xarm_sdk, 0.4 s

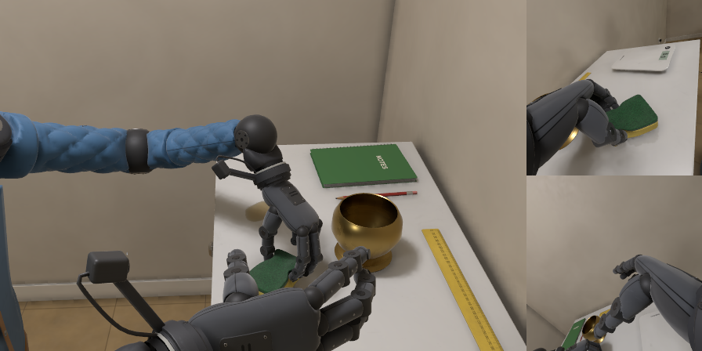R 560 -127 318, 31 92 -23, 95 -29 12, 96, tips 17 -13 122, 29 106 124, 6 107 125, -18 107 121. L 580 169 46, -14 -24 -96, -76 64 -5, 39, tips 17 -15 124, 26 -71 125, 6 -70 126, -13 -40 65. Camera 508 -513 671, 4 84 -55, 100 -5 0
right.set_servo_cartesian([559.9, -126.9, 317.8, 152.2, -75.2, 100.1])
right.set_gripper_position(850)
right.move_thumb(16.8, -12.7, 121.9)
right.move_index(29.1, 105.9, 123.5)
right.move_middle(5.6, 107.0, 124.6)
right.move_ring(-18.0, 106.8, 121.1)
left.set_servo_cartesian([580.4, 169.3, 46.4, -177.1, -15.7, -130.8])
left.set_gripper_position(347)
left.move_thumb(16.6, -15.1, 124.1)
left.move_index(25.7, -71.0, 124.8)
left.move_middle(5.6, -70.4, 125.6)
left.move_ring(-13.1, -40.4, 65.3)

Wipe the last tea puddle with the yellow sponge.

right.set_servo_cartesian([559.7, -126.3, 317.8, 152.1, -75.2, 100.2])
left.set_servo_cartesian([576.4, 264.8, 56.0, -177.1, -15.8, -130.8])
left.set_gripper_position(209)
left.move_thumb(16.5, -23.9, 124.0)
left.move_index(25.6, -66.9, 124.7)
left.move_middle(5.6, -66.8, 124.7)
left.move_ring(-13.2, -40.4, 64.8)
